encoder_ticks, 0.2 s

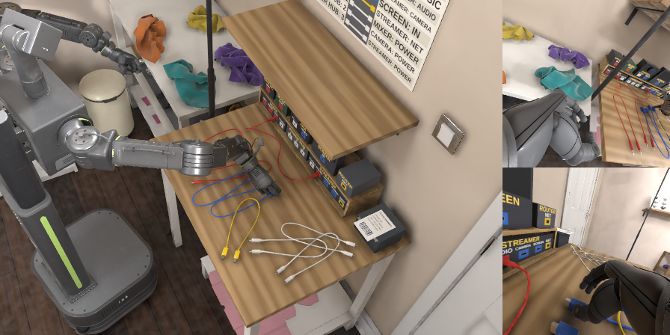R joints 97 53 -136 83 47 -80 166, 544 -521 38, 40 -33 -86, -32 -93 21, 26, tips 13 20 105, 20 57 106, 5 59 105, -9 33 56, -18 32 50. L joints 90 75 -98 129 95 -32 79, 429 125 188, -21 -86 -47, -92 1 40, 10, tips 15 -23 91, 15 -56 92, 6 -36 62, -8 -34 55, -18 -32 50. Torso joints 663. Base. Camera -228 -1148 1395, 45 43 -78, 73 -68 4
3149,2647,499,2998,2581,1140,3939,26,13,20,105,20,57,106,5,59,105,-9,33,56,-18,32,50,3069,2901,929,3511,3130,1683,2950,10,15,-23,91,15,-56,92,6,-36,62,-8,-34,55,-18,-32,50,663,0,0,2048

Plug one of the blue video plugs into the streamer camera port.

3149,2647,499,2998,2581,1141,3939,17,13,24,104,20,55,105,5,56,105,-9,33,55,-17,32,50,3069,2901,929,3510,3131,1683,2949,10,15,-23,91,15,-56,92,6,-36,62,-8,-34,55,-18,-32,50,663,0,0,2048
